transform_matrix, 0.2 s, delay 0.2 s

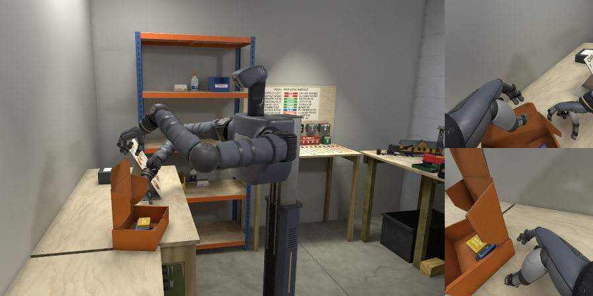R 505 -210 72, -2 67 -74, 100 2 0, 80, tips 15 -1 125, 24 94 126, 7 94 125, -10 40 66, -22 39 59. L 545 -126 326, 1 -32 -95, -86 48 -17, 28, tips 15 -25 125, 24 -68 125, 6 -69 125, -10 -40 66, -22 -39 60. Base. Camera 768 1200 607, -42 -89 -20, -91 42 1
right matrix: -0.019 1.000 -0.016 0.505 0.740 0.025 0.672 -0.210 0.672 0.001 -0.740 0.072; gripper: 0.080; thumb: 0.015 -0.001 0.125; index: 0.024 0.094 0.126; middle: 0.007 0.094 0.125; ring: -0.010 0.040 0.066; little: -0.022 0.039 0.059
left matrix: -0.507 -0.862 0.013 0.545 -0.818 0.476 -0.322 -0.126 0.271 -0.174 -0.947 0.326; gripper: 0.028; thumb: 0.015 -0.025 0.125; index: 0.024 -0.068 0.125; middle: 0.006 -0.069 0.125; ring: -0.010 -0.040 0.066; little: -0.022 -0.039 0.060
base: 0.000 0.000 0.000

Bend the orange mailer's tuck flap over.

right matrix: -0.017 1.000 -0.016 0.520 0.741 0.023 0.672 -0.167 0.672 0.000 -0.741 0.059; middle: 0.007 0.095 0.125; ring: -0.010 0.041 0.065; little: -0.021 0.039 0.059
left matrix: -0.506 -0.862 0.013 0.552 -0.818 0.476 -0.322 -0.127 0.271 -0.173 -0.947 0.294; gripper: 0.021; thumb: 0.015 -0.028 0.125; index: 0.024 -0.065 0.125; middle: 0.006 -0.066 0.125; little: -0.021 -0.039 0.060
